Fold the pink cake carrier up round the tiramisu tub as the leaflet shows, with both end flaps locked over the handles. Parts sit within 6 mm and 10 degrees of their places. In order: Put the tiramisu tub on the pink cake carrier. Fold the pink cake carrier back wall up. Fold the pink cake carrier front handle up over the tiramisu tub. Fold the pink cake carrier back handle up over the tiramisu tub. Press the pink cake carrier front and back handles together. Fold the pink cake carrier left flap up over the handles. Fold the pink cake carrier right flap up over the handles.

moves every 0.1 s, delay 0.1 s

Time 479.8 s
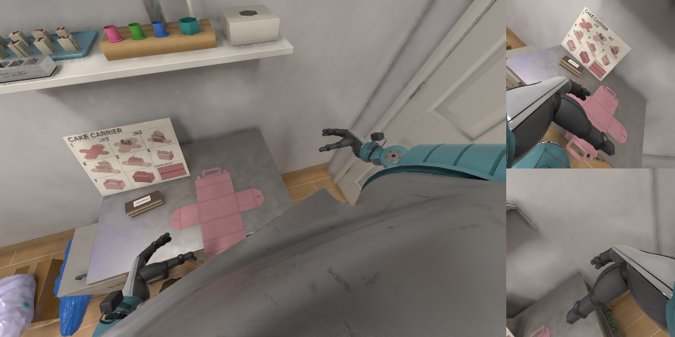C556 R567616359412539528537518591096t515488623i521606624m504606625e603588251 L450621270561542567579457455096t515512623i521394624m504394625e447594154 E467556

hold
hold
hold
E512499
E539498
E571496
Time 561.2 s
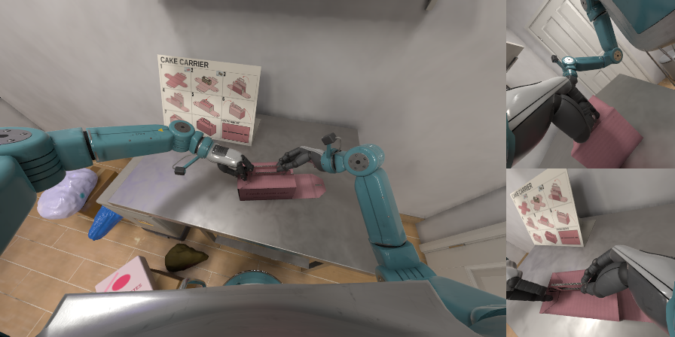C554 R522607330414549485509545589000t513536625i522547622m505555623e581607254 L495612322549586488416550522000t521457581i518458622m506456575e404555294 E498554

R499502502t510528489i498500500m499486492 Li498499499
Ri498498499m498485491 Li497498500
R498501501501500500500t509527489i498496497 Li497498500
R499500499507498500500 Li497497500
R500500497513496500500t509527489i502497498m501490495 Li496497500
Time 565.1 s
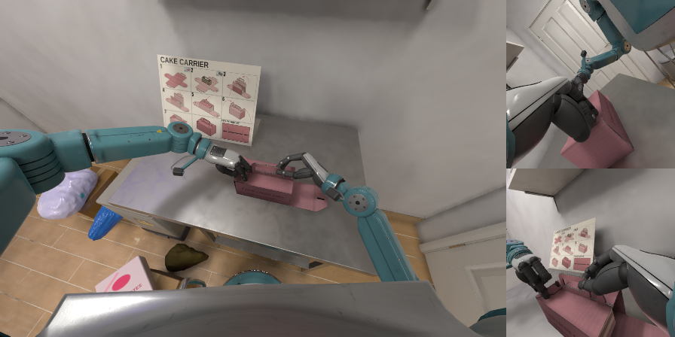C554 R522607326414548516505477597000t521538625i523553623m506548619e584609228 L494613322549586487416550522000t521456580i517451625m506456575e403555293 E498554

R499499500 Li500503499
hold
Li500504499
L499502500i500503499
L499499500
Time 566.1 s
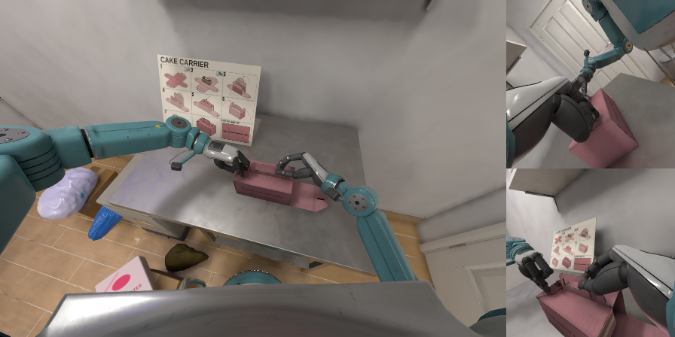C554 R522606326414548516505477597000t522538625i523553623m506548619e584609228 L492611327549586487416550522000t521456580i518455623m506456575e405554294 E498554

L500504505
L501505501
R500499499 Li499498501
R499499498 Li499497501
R499500497
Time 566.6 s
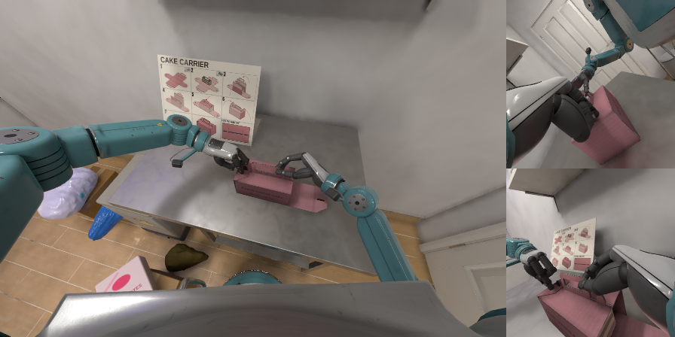C554 R522606326414548516505477597000t522538625i523553623m506548619e584609228 L492612329549586487417551522000t521456580i517454624m506456575e406555295 E498554

R499500496 L500504500
R499500496 Li499497501
hold
L501504500
hold
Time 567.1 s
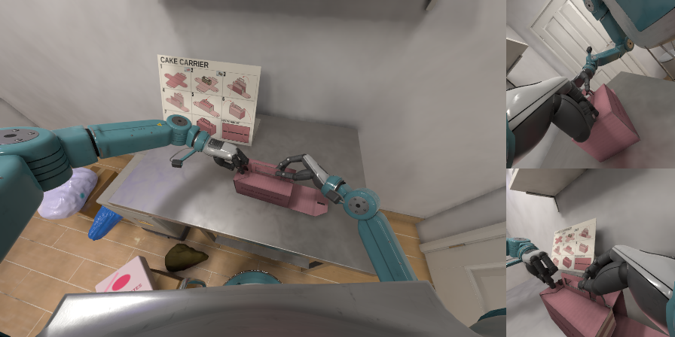C554 R522606324414548517506476597000t522538625i523553623m506547618e584609227 L492612329549586487417551522000t521456580i517452625m506456575e406555295 E498554

hold
L500499498
L500495494
L505494485
L512495478i500501500
L525498477
L535500480
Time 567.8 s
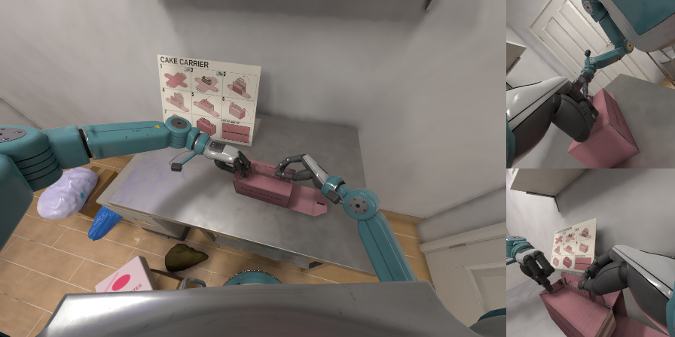C554 R522606324414548516505477597000t522538625i523553623m506547618e584609227 L495610322549586488416550522000t521456580i517451625m506456575e404554294 E498554

L539502485
L535503488
L522506492
L508509497
L501508500
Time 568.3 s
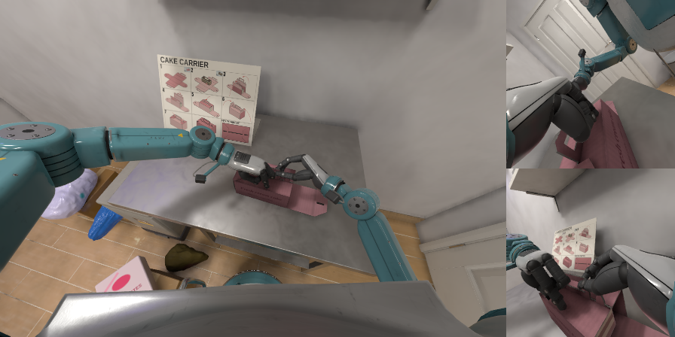C554 R522606324414548516505477597000t522538625i523553623m506547618e584609226 L511612315549587487416550522000t521456580i517452625m506456575e412556297 E498554

L500506500i500501500
R499499499 L500505500
R499499497
R499499497
R499500497 Li500501500
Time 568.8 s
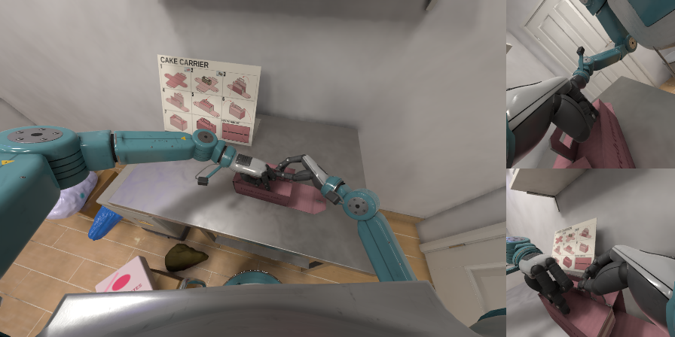C554 R522606324414548517505476597000t522538625i523552623m506548619e584609226 L512613315549586487417551522000t521456580i517452625m506456575e412557297 E498554

hold
R499500498
hold
hold
Rt499526489i497490494m501508505
Rt496527489i497487493m502512504
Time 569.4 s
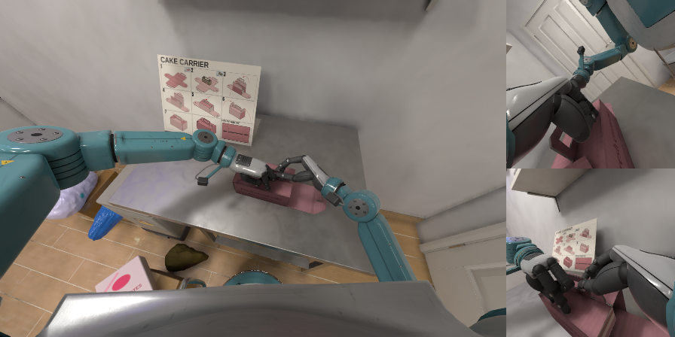C554 R522606323414548517506476597000t522538625i523553623m506548619e584609225 L512613315549586487417551522000t521456580i517452625m506456575e412557297 E498554

Rt495526489m503512504
Rt496523490i497483492m502511502 Li500502499
Rm502511502
Rt497523490m501506501 Li501503499
R501502500t499524489i503481491
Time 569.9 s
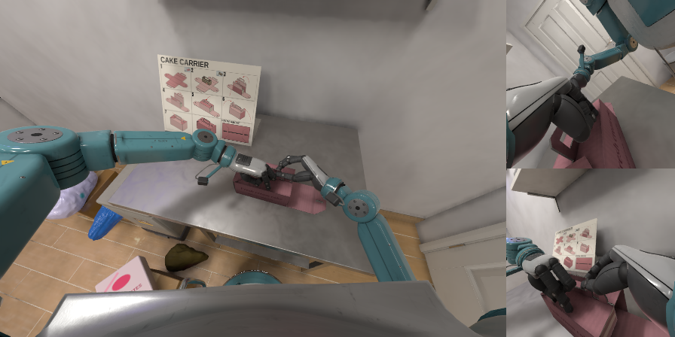C554 R521606323414548517506477597002t516542624i517556623m507561622e583609225 L512613315549586487417551522000t521456580i517450625m506456575e412557297 E498554

hold
hold
R500502498 Li500504499
R500502496
R499502495 Li500504498
R499503495
